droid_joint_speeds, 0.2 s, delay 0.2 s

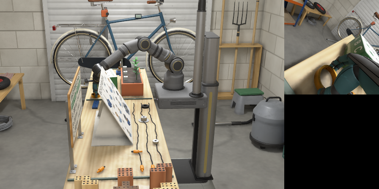R joints -16 49 5 74 -43 71 119, 564 61 16, 0 0 -100, 18 -98 0, 50, tips 13 8 105, 20 71 105, 6 71 105. Torso joints 523. Base. Camera 387 2122 766, -5 -94 -34, -100 6 0

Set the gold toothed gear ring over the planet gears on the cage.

[0.01, -0.22, 0.01, -0.07, 0.07, 0.22, -0.20, 0.56, 0.000, 0.000, 0.000, 0.000, 0.000, 0.000, 0.000, 0.000, 0.000, 0.000, 0.000, 0.000, 0.00]
